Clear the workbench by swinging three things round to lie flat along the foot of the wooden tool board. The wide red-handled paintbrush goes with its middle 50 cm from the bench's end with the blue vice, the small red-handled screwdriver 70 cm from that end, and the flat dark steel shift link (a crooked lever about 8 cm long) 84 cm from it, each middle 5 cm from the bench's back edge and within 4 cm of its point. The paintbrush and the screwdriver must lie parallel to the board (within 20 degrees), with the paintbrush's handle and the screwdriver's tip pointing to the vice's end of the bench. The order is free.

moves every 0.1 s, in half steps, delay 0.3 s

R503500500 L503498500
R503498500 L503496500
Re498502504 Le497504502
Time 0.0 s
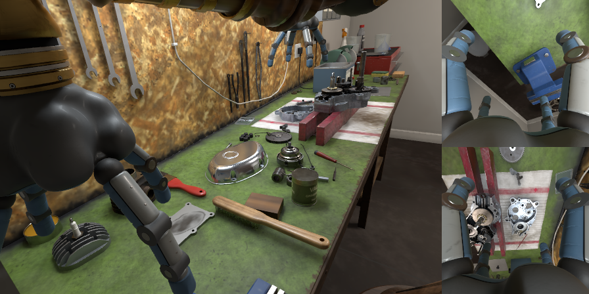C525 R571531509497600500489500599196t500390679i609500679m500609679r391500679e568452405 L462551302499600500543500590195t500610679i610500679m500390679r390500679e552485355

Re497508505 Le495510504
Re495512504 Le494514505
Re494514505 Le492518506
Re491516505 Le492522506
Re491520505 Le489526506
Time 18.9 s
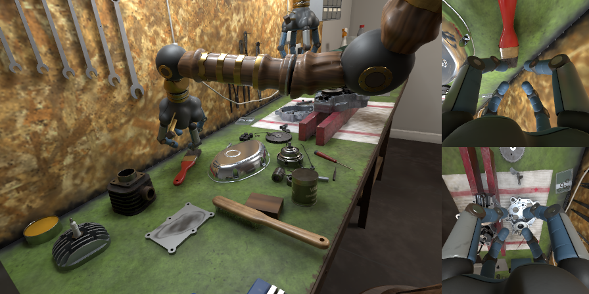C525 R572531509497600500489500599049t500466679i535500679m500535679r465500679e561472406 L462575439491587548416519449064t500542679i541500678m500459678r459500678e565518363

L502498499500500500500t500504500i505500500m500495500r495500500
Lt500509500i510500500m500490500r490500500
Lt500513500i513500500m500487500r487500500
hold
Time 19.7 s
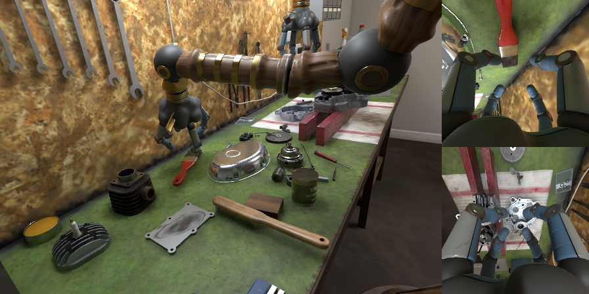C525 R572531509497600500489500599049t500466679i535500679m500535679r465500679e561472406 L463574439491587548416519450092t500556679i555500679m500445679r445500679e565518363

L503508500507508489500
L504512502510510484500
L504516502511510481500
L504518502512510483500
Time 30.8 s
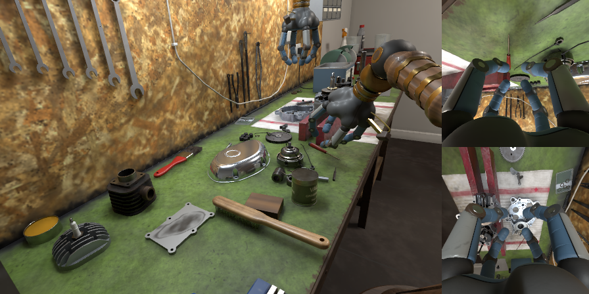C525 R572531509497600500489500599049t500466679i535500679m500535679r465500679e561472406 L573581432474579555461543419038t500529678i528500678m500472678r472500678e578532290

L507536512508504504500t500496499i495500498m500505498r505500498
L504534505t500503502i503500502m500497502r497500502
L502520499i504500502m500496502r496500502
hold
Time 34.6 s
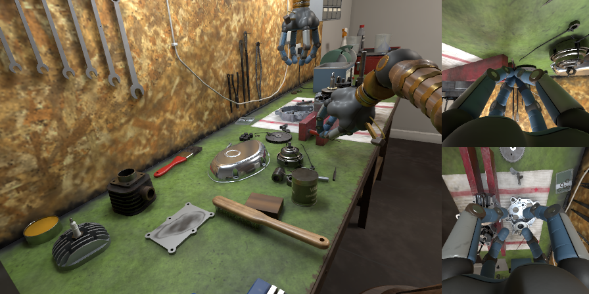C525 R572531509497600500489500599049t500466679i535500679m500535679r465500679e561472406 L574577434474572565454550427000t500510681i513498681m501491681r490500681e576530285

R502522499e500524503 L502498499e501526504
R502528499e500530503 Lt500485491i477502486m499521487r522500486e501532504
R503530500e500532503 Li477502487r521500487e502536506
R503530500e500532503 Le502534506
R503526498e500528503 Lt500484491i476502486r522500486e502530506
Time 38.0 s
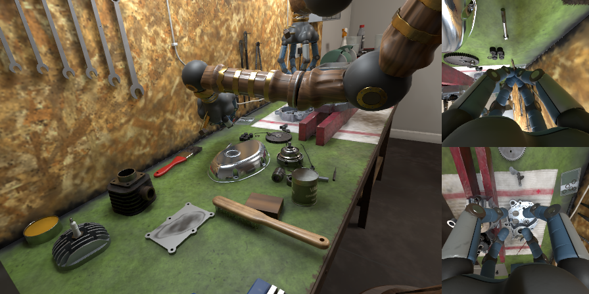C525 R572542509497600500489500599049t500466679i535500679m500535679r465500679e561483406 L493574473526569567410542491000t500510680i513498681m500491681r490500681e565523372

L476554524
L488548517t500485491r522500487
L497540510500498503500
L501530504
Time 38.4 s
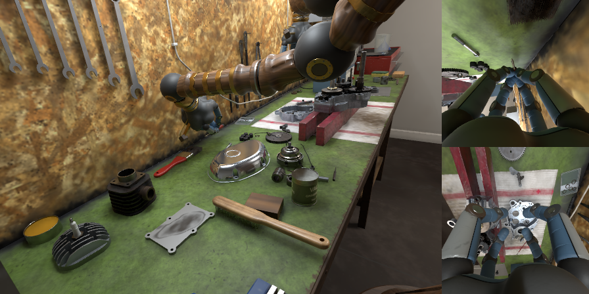C525 R572542509497600500489500599049t500466679i535500679m500535679r465500679e561483406 L482584480531570565409541499000t500510681i513498681m500491681r490500681e546511378

L503516500
L503504498
L504498499t500491494i484502490m500513491r514500490
L506496501t500494496i490502494m500507495r508500494
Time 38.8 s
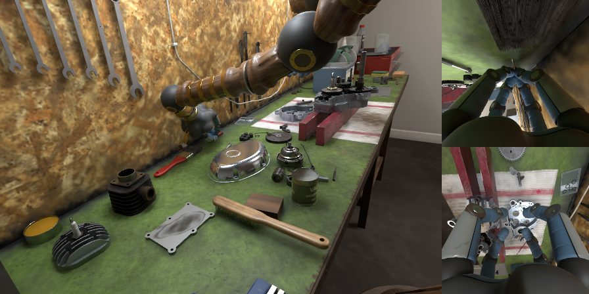C525 R572542509497600500489500599049t500466679i535500679m500535679r465500679e561483406 L481590482530570565408540499000t500510680i513498681m500491681r490500681e541508378

L506494501t500504498i501502497m500495498r496500497
L506494498t500500499i497502498m500499499r500500499
L504494499t500505499i502503497m500494499r496500499
L504494499t500502500i501501499m500498500r499500500
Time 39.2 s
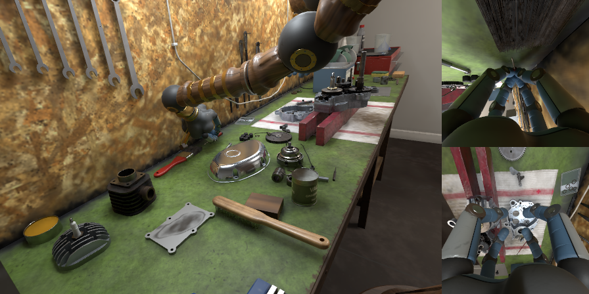C525 R572542509497600500489500599049t500466679i535500679m500535679r465500679e561483406 L482590483529570565408540498002t500512680i514498681m500489680r488500680e542508379

L504494499t500507499i507500499m500493499r493500499
L504496499t500511500i512499500m500488500r488500500
L504496499t500513500i514500500m500486500r486500500
Li510500501
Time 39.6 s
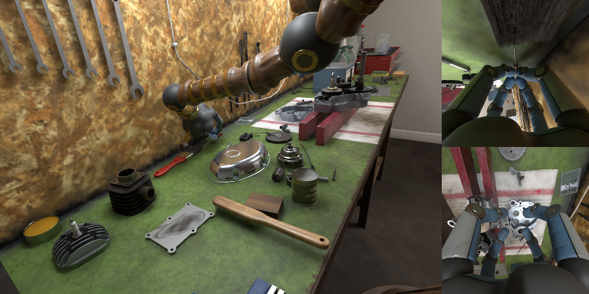C525 R572542509497600500489500599049t500466679i535500679m500535679r465500679e561483406 L482590483529570565408540498010t500516679i515501678m500485679r485500679e543509379

hold
hold
Li501500500
hold
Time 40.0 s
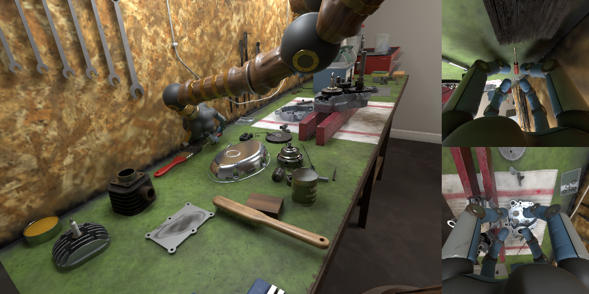C525 R572542509497600500489500599049t500466679i535500679m500535679r465500679e561483406 L482589483529570565408540498037t500528679i528500679m500472679r472500679e543509379

hold
L503496498
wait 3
R494518492500494500500 L507476489
R486540488500486500500 L512452480
R479558483502478499500 L519434469501500502500e546528497
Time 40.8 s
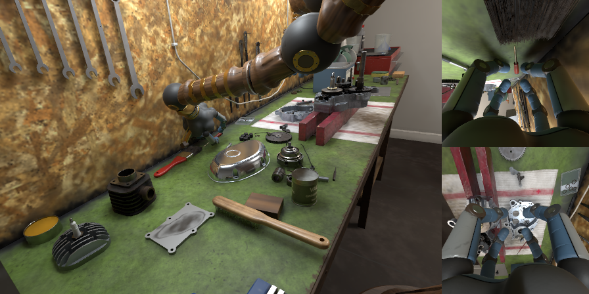C525 R572542509497600500489500599049t500466679i535500679m500535679r465500679e561483406 L482589483529570565408540498037t500529679i529500679m500471679r472500679e543509379

R474570480502474499500 L524420463502500503500
R469582477502470499500 L525416452505500506500
R467586475502468499500e525538483 L525416442509502508500
R464586475500468500500 L526418433512502511500
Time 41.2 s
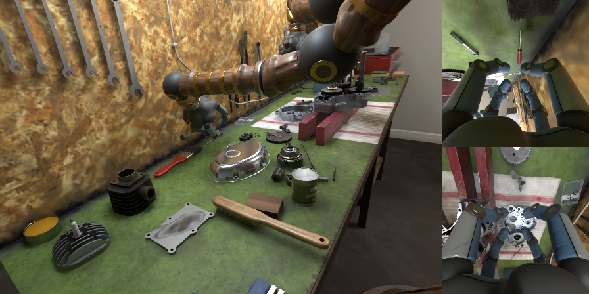C525 R567554506498600500474500597049t500466679i535500679m500535679r465500679e565490401 L485576477528570565408538498037t500529679i529500679m500471679r472500679e555517377

R466582476500470500500 L526418430513502513500e543540458
R475566482502476499500 L525422432513502513500e536534459
R482546487501484502500 L526426436513502513500
R491524492501490502500 L522438447510502510500
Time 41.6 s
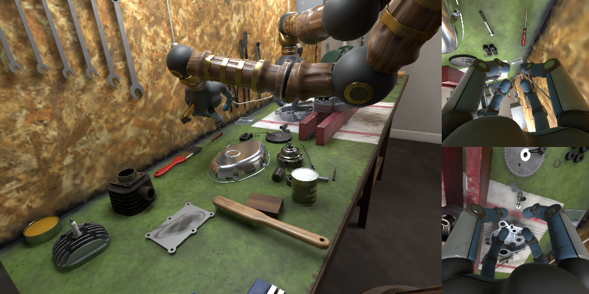C525 R559576500500600500450501587050t500466679i535500679m500535679r465500679e571499397 L491556462520567571404528501037t500529679i529500679m500471679r472500679e568527367

L514454460508502507500
R502500499 L508474478
L504492492
hold
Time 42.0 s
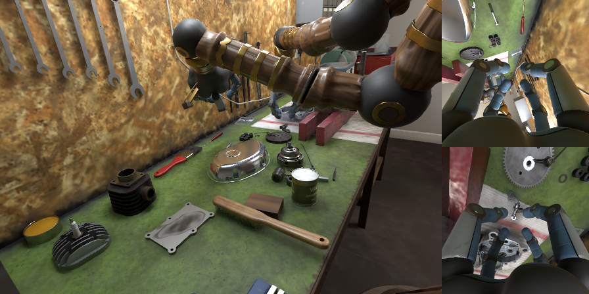C525 R557580499500600500445500583050t500466679i535500679m500535679r465500679e573502396 L495545453515564575402520502037t500529679i529500679m500471679r472500679e573533357

hold
hold
hold
R504514499
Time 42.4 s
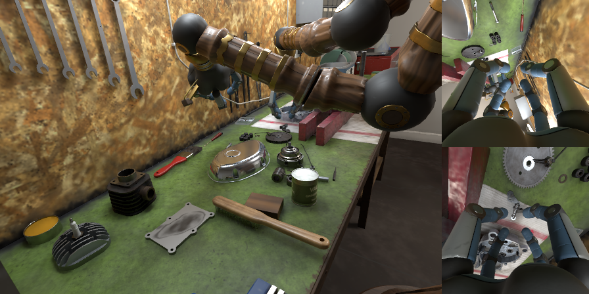C525 R557580499500600500445500584050t500466679i535500679m500535679r465500679e573502396 L495544452516564575402521503037t500529679i529500679m500471679r472500679e573534357

R506532501
R507540499
R506538501498502501500
R503534500e503504513
R502530499500500500500
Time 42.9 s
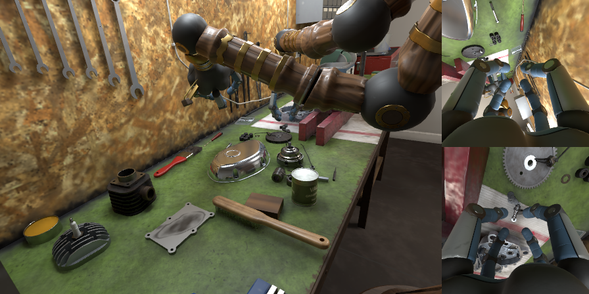C525 R557585499500600500445500584050t500466679i535500679m500535679r465500679e575505397 L495544452516564575402521503037t500529679i529500679m500471679r472500679e573534357

R502516499
hold
hold
hold
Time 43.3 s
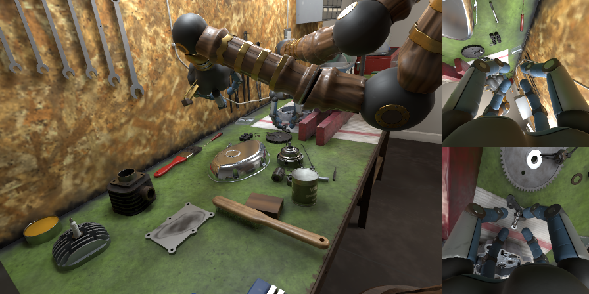C525 R557593499500600499446501584050t500466679i535500679m500535679r465500679e576506398 L495544452516564575402521503037t500529679i529500679m500471679r472500679e573534357

R502500499
Rt500502500i498500500m500498500r502500500
R502500499t500505499i493500498m500493498r506500498
R503500500t500512495i483500493m500483493r517500493
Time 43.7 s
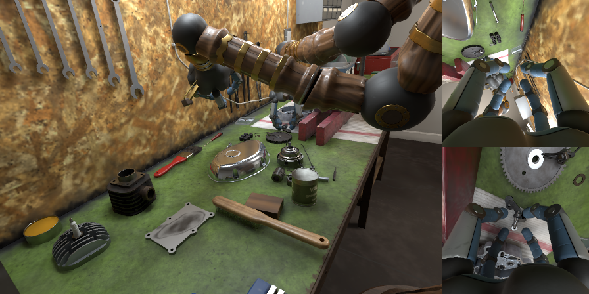C525 R558592499500600499446500584050t500466679i535500679m500535679r465500679e576506398 L495544452516564575402521503037t500529679i529500679m500471679r472500679e573534357

R503500500503500500500t500518491i474500487m500474487r526500487
R502500499t500517491i475500487m500476487r525500487
Rt500511495m500484492
Rt500507497i486499493m500489495r511502494
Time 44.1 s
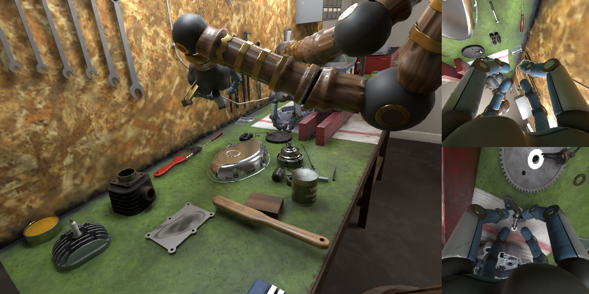C525 R558593500500600500446500584031t500474676i526500676m500524675r474500676e577506398 L495544452516564575402521503037t500529679i529500679m500471679r472500679e573534357

Ri485499492m500489494r511502494
hold
Rm501489493
hold
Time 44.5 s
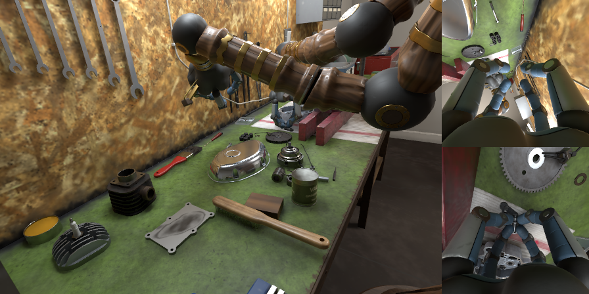C525 R558593500500600501446499584014t500481673i519501673m499515671r484498671e577506397 L495544452516564575402521503037t500529679i529500679m500471679r472500679e573534357

hold
R502484499
R502468499
R502456499t500505497i488500493m501492495r508502495
R502448499t500501500i493500496m501497498r503502498
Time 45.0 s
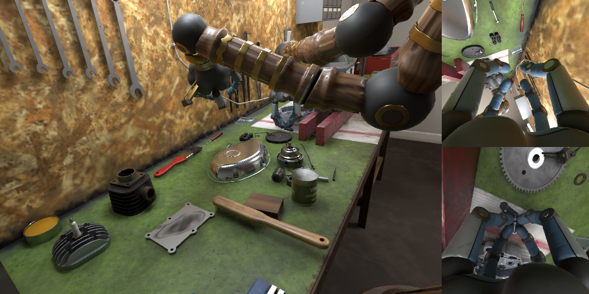C525 R558593500500600501446499584015t500481673i518501673m499515671r484498672e576506397 L495544452516564575402521503037t500529679i529500679m500471679r472500679e573534357

R502452499t500503499i490500494m501494497r506502497e483480504
R502460499t500505497i487500492m501491495r508501495
R502478499t500507495i485500490m501489493r511501493
R502492499t500507496
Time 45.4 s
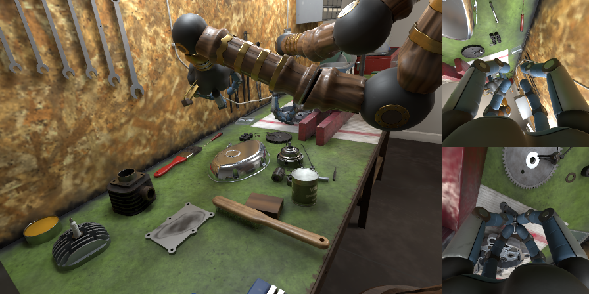C525 R558583500500600501446499584015t500481673i519501673m500515671r485498672e574503396 L495544452516564575402521503037t500529679i529500679m500471679r472500679e573534357

Ri485499491m500489493r511502493
hold
R499498498
R486498501500506503500
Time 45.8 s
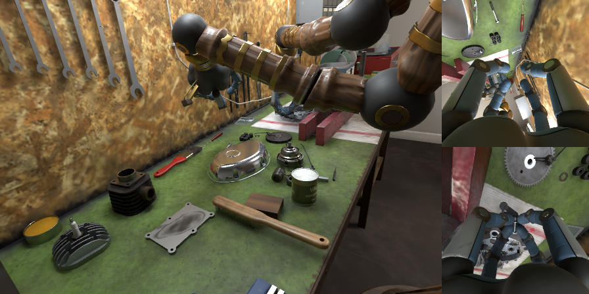C525 R558579500500600501446499584013t500482672i519500673m500515672r485498671e573502396 L495544452516564575402521503037t500529679i529500679m500471679r472500679e573534357

R471496502501516507500
R454494503503524513500
R440494505504530515500
R434492504505532516500
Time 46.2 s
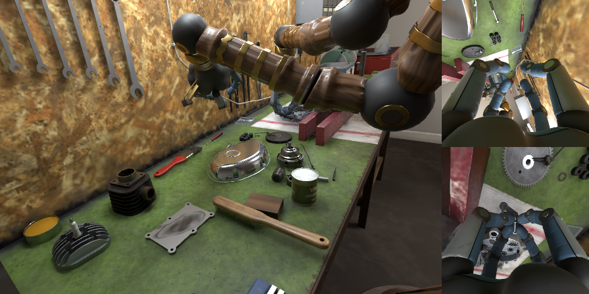C525 R555579500498600501449499586013t500483673i519500674m499515671r485498671e572500396 L495544452516564575402521503037t500529679i529500679m500471679r472500679e573534357

R433490505505532516500e479468499
R433492505505534516500e479468499
R433492505507534518500e483472498
R434494507507532518500e486476496
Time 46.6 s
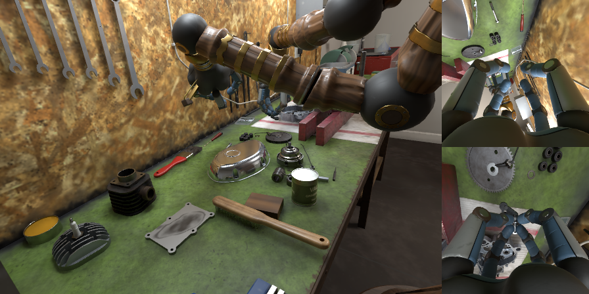C525 R541578501488599505470492595013t500483673i519500674m499515671r485498671e568494395 L495544452516564575402521503037t500529679i529500679m500471679r472500679e573534357

R433494505505532519500
R431496504504534517500
R432502508505532516500
R435520511506526513500
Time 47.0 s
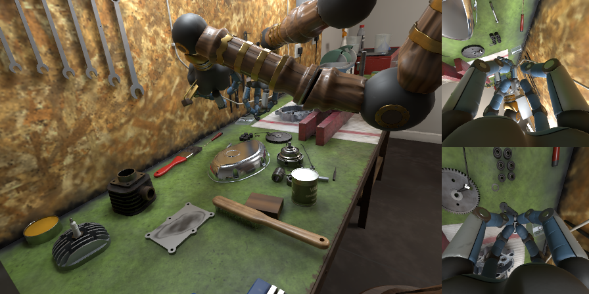C525 R526577503478597513496486599013t500483673i519500674m499515671r485498671e564488394 L495544452516564575402521503037t500529679i529500679m500471679r472500679e573534357

R441538516504520512500
R460548517503512508500e503510539
R477548516e504512540
R490540510
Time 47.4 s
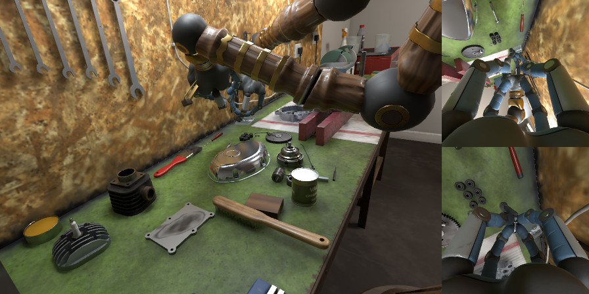C525 R510580505472594521520484597013t500483673i519500674m499515671r485498671e563487396 L495544452516564575402521503037t500529679i529500679m500471679r472500679e573534357

R498530504
R501516502
Rt500505497m501490494r510502494
Rt500501500i491500495m501495498r504502498
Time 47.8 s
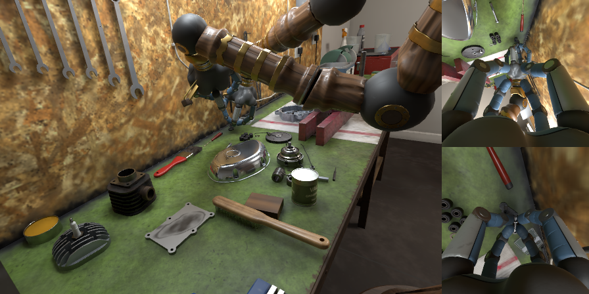C525 R505590509471593523523484596013t500483673i519500674m499515671r485498671e564490402 L495544452516564575402521503037t500529679i529500679m500471679r472500679e573534357

Rt500493504i503500502m501507504r493502504
Rt500488506i511500505m501515507r485502507
Rt500487506i513499505m501517507r483501507
Rm500511504r488500504
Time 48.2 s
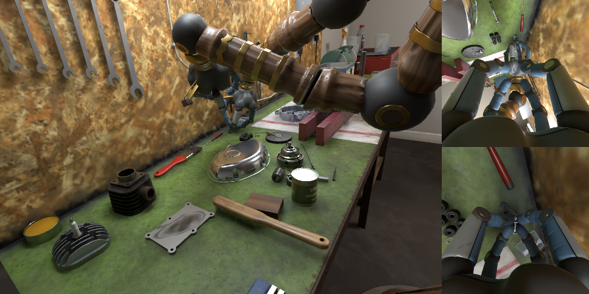C525 R504591509470593523523484596015t500481674i519501674m500515672r485499672e565490402 L495544452516564575402521503037t500529679i529500679m500471679r472500679e573534357

Rt500493503i504500502r495500502
hold
Rt500496501r497500502
Rr496500502
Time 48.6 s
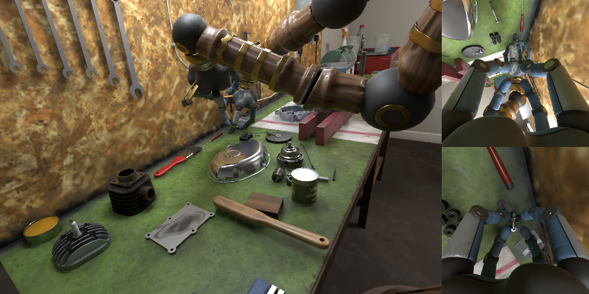C525 R504591509470593523523484596040t500471678i531500679m500530678r471500678e565490402 L495544452516564575402521503037t500529679i529500679m500471679r472500679e573534357

hold
Rt500497501r495500502
hold
R505494496r494500502
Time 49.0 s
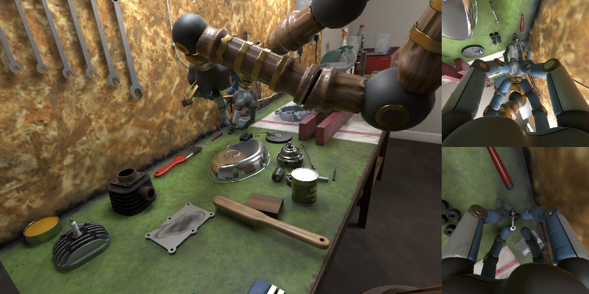C525 R504591509470593523523484596043t500469679i531500679m500531678r471500678e565490402 L495544452516564575402521503037t500529679i529500679m500471679r472500679e573534357

R514474492
R524448486t500501500
R535424483501500502500t500503499r501500499e489474457
R546412481504500505500r503500499e490472452
R559412484506500508500
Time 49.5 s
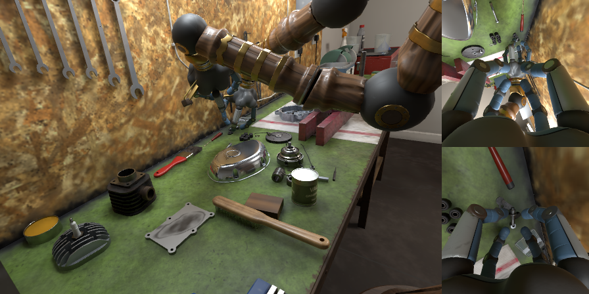C525 R506587508470593523523484596045t500466680i531500679m500531678r466500680e564489398 L495544452516564575402521503037t500529679i529500679m500471679r472500679e573534357

R569416491507500509500
R573420495509500511500
R574422497508502514500
R572424497508500514500e505496471
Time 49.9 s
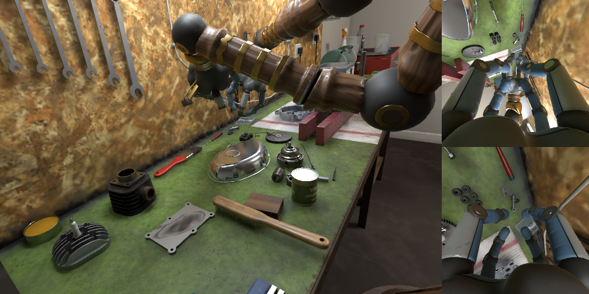C525 R517569504466590526524481595042t500469679i531500679m500531678r469500679e564485384 L495544452516564575402521503037t500529679i529500679m500471679r472500679e573534357

R566432496509500511500e504494479
R552448497506500508500
R533466499504500505500
R516484500
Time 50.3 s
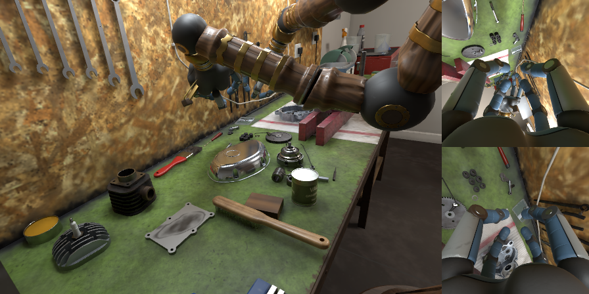C525 R532552504457584532526478594042t500469679i531500679m500531678r469500679e566484376 L495544452516564575402521503037t500529679i529500679m500471679r472500679e573534357

hold
hold
hold
hold
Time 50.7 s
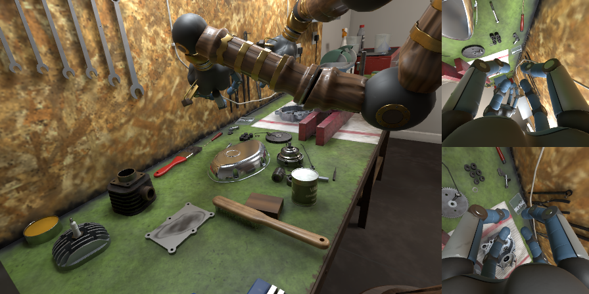C525 R537546503455582534527476593042t500469679i531500679m500531678r469500679e566484375 L495544452516564575402521503037t500529679i529500679m500471679r472500679e573533357

hold
hold
hold
hold
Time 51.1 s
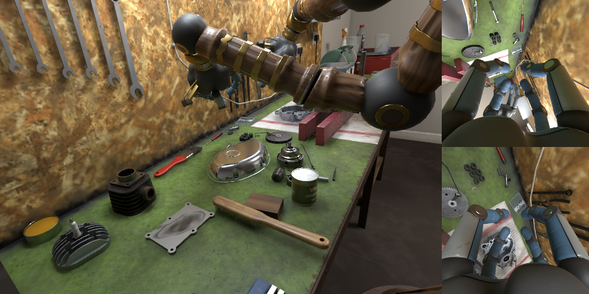C525 R537546504455582534527476593042t500469679i531500679m500531678r469500679e566484375 L495544452516564575402521503037t500529679i529500679m500471679r472500679e573533357

hold
hold
hold
hold
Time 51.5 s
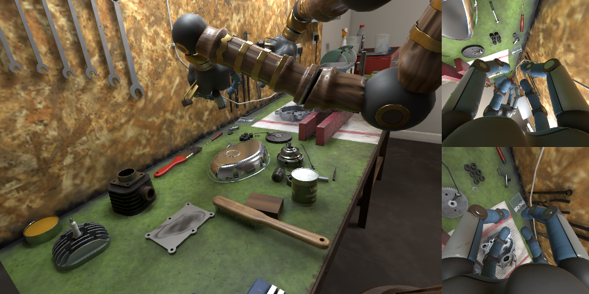C525 R537546504455582534527476593042t500469679i531500679m500531678r469500679e566484375 L495544452516564575402521503037t500529679i529500679m500471679r472500679e573533357

done
